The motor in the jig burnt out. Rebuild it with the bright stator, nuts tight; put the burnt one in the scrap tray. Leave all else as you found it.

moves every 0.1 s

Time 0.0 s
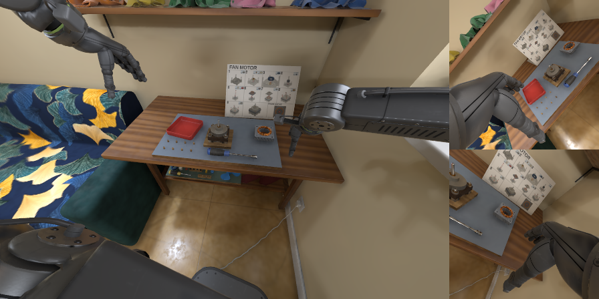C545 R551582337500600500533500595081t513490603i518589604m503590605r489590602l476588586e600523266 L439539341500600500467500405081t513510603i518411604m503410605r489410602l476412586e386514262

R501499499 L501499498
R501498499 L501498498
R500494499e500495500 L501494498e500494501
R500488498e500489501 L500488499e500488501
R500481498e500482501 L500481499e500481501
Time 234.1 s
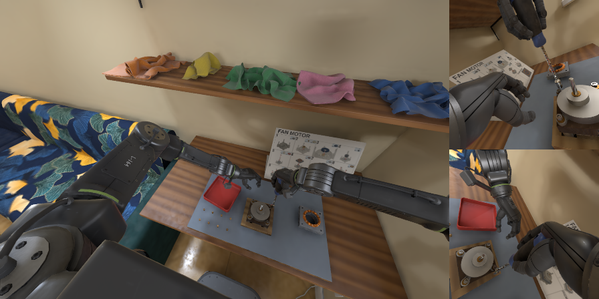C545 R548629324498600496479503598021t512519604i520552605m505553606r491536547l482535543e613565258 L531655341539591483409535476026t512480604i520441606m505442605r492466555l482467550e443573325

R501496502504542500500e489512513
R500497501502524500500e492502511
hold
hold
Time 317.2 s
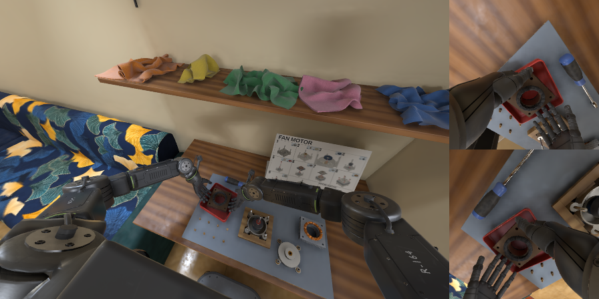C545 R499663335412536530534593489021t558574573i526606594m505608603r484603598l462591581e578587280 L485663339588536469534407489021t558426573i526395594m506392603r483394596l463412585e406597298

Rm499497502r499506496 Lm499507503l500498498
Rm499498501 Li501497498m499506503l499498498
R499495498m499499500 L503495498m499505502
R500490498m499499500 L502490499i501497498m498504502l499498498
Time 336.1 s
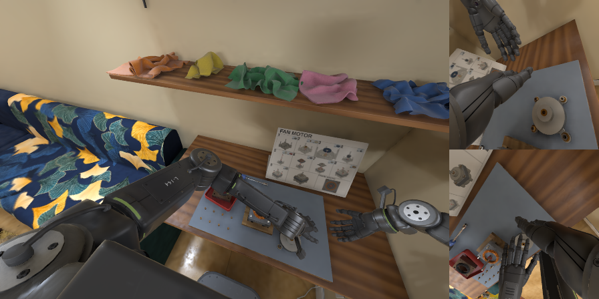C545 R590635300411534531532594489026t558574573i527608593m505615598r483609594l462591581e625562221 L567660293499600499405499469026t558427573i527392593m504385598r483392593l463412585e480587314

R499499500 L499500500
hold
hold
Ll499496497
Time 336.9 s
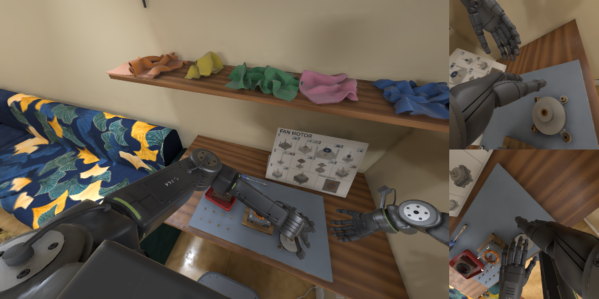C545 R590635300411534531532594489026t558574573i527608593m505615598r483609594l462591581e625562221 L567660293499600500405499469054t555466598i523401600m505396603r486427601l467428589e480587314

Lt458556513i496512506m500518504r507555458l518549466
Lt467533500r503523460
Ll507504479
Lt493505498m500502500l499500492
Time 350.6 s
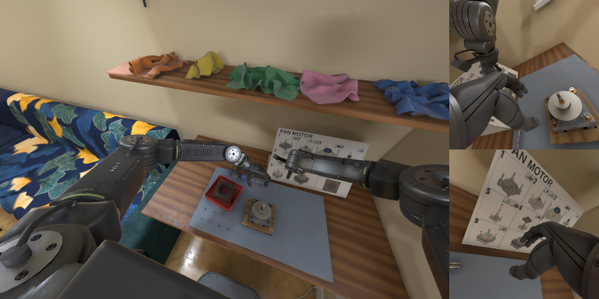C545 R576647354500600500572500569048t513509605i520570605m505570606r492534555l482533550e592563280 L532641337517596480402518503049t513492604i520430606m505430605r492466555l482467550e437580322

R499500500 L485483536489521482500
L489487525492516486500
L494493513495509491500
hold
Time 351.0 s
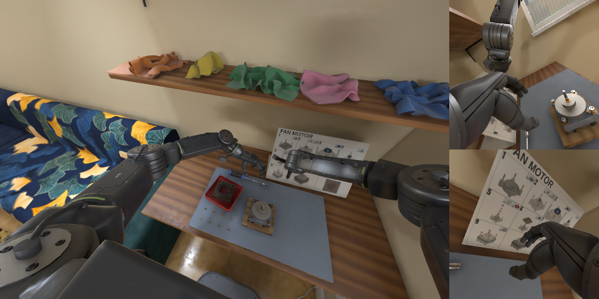C545 R576647354500600500572500569048t513509605i520570605m505570606r492534555l482533550e591563280 L529637345527591468408534518049t513492604i520430606m505430605r492466555l482467550e441587319

hold
hold
hold
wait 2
R501500498
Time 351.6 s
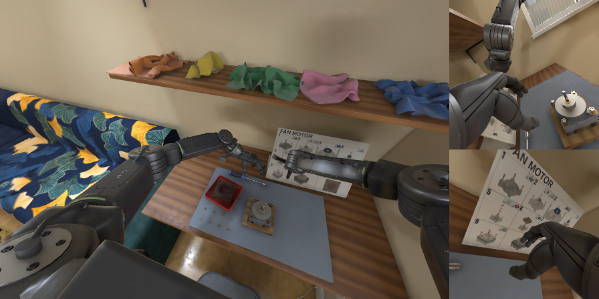C545 R576647354500600500572500569048t513509605i520570605m505570606r492534555l482533550e591563280 L529637345528590467408535518049t513492604i520430606m505430605r492466555l482467550e442588319

L500499498
R501500498
R501500498
hold
hold
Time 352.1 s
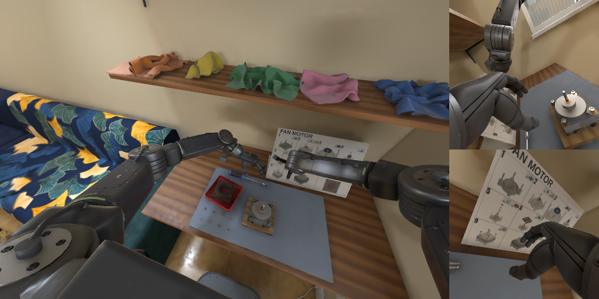C545 R576647353500600500572500569048t513509605i520570605m505570606r492534555l482533550e592563280 L529637345528590467408535518049t513492604i520430606m505430605r492466555l482467550e442588319

hold
B500500502
B500500511
B501500526
B501499542
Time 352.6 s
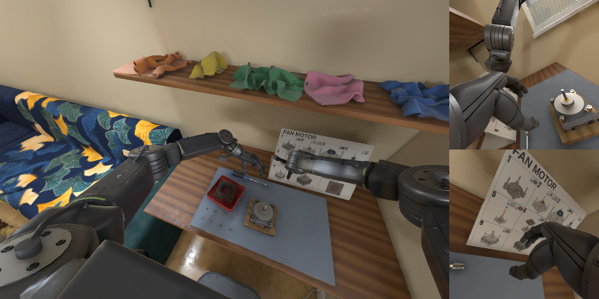C545 R576647354500600500572500569048t513509605i520570605m505570606r492534555l482533550e591563280 L529637345528590467408535518049t513492604i520430606m505430605r492466555l482467550e441588320

B501499555
L499500499 B501499565
B502500571
B502499572
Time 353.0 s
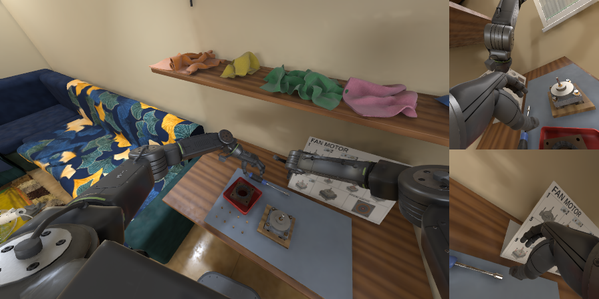C545 R576647353500600500572500569048t513509605i520570605m505570606r492534555l482533550e591563280 L529637345528590467408535518049t513492604i520430606m505430605r492466555l482467550e442588319

B502499569
B501499562
B501500551
B501500537
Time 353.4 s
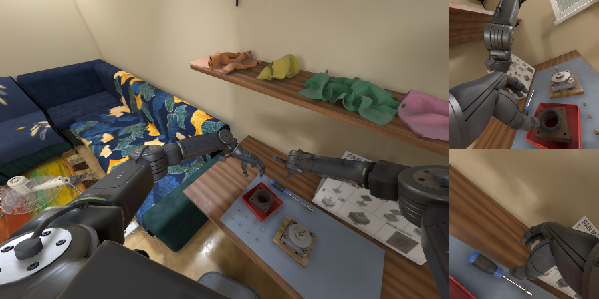C545 R576647353500600500572500569048t513509605i520570605m505570606r492534555l482533550e592563280 L529637345528590467408535518049t513492604i520430606m505430605r492466555l482467550e442588319

B501500521
hold
hold
hold
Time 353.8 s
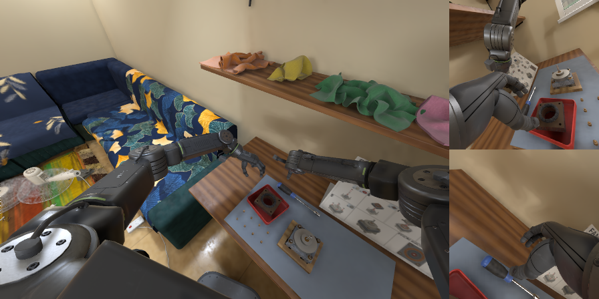C545 R576647353500600500572500569048t513509605i520570605m505570606r492534555l482533550e592563280 L530637345528590467408535518049t513492604i520430606m505430605r492466555l482467550e442588319

hold
hold
L499499499
hold
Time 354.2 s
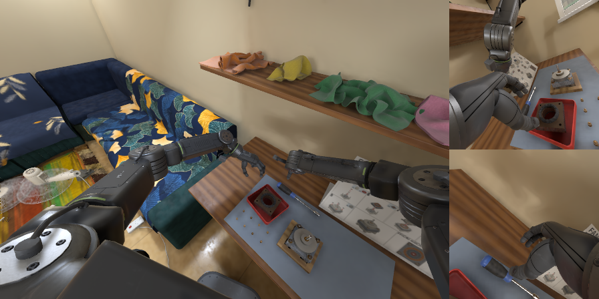C545 R576647353500600500572500569048t513509605i520570605m505570606r492534555l482533550e592563280 L529637345528590467408535518049t513492604i520430606m505430605r492466555l482467550e442588319

hold
R500510499
R500521499
R499534500
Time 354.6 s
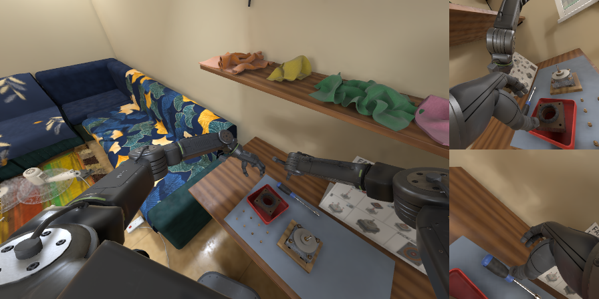C545 R576651354500600500572500569048t513509605i520570605m505570606r492534555l482533550e591565280 L529637345528590467408535518049t513492604i520430606m505430605r492466555l482467550e442588320

R499542500500499500500
R498541500
R499535499e482527504
R499522499e487516502
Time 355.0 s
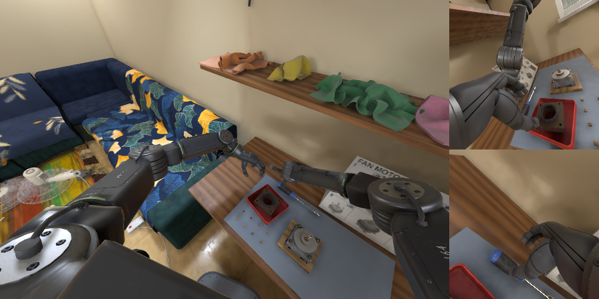C545 R576663354500600500572500570048t513509605i520570605m505570606r492534555l482533550e586575281 L529637345528590467408535518049t513492604i520430606m505430605r492466555l482467550e442588319

R500511498
hold
hold
hold
R500508500
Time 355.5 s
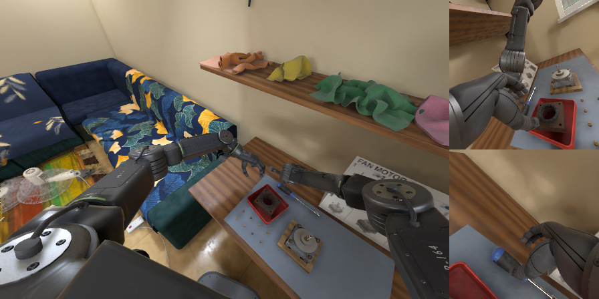C545 R576666354500600500572500570048t513509605i520570605m505570606r492534555l482533550e584577281 L529637345528590467408535518049t513492604i520430606m505430605r492466555l482467550e442588319

R500518500e490522497
R499526499e487531494
R500528499e485534493
R500527498
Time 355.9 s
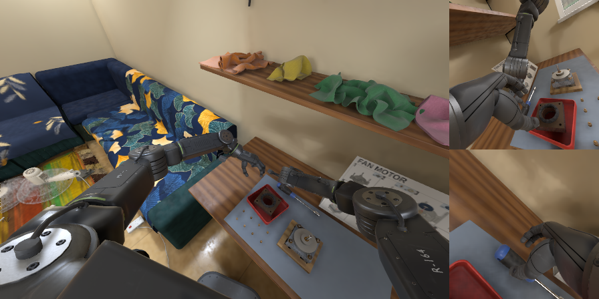C545 R576673354500600500572500570048t513509605i520570605m505570606r492534555l482533550e581584280 L529637345528590467408535518049t513492604i520430606m505430605r492466555l482467550e442588319

R501525498
R500517498
hold
hold
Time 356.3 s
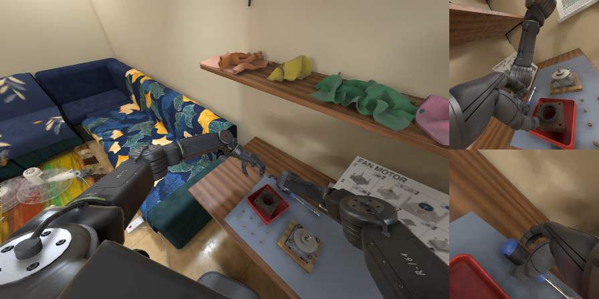C545 R576679354500600500572500570048t513509605i520570605m505570606r492534555l482533550e577590279 L529637345528590467408535518049t513492604i520430606m505430605r492466555l482467550e442588319

R500500498
hold
hold
Rt500506500i500495500m500495500
hold
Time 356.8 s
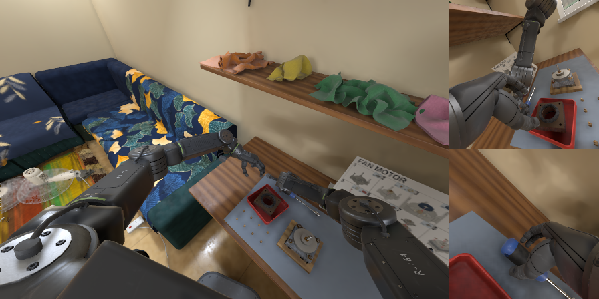C545 R576679354500600500572500570047t513510605i520569605m505569606r492534555l482533550e577590279 L529637345528590467408535518049t513492604i520430606m505430605r492466555l482467550e442588319

Ri500495500m500495500
Rt500505500i500495501m500494500
Rt500504500i500495501m500494500
Rt500504500i500495500m500494500
